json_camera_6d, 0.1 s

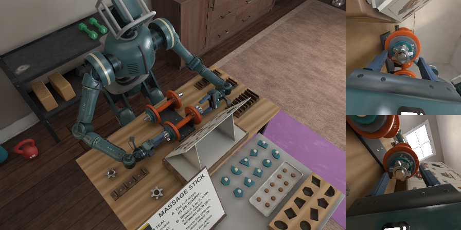R -59 120 1329, 75 -52 41, 16 -46 -87, 80. L 169 -42 1453, -74 56 -37, -21 -72 -66, 80. Base. Camera 1216, -3 -61 -79
{"right": {"position": [-0.059, 0.120, 1.329], "rotation": [-0.648, -0.717, 0.258, 0.160, -0.459, -0.874], "gripper": 0.080}, "left": {"position": [0.169, -0.042, 1.453], "rotation": [0.637, 0.412, -0.651, -0.208, -0.722, -0.660], "gripper": 0.080}, "base": [0.000, 0.000, 0.000]}

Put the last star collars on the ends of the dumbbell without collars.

{"right": {"position": [-0.067, 0.100, 1.293], "rotation": [-0.662, -0.628, 0.408, 0.148, -0.644, -0.751], "gripper": 0.080}, "left": {"position": [0.185, -0.063, 1.447], "rotation": [0.648, 0.512, -0.564, -0.243, -0.563, -0.790], "gripper": 0.080}, "base": [0.000, 0.000, 0.000]}
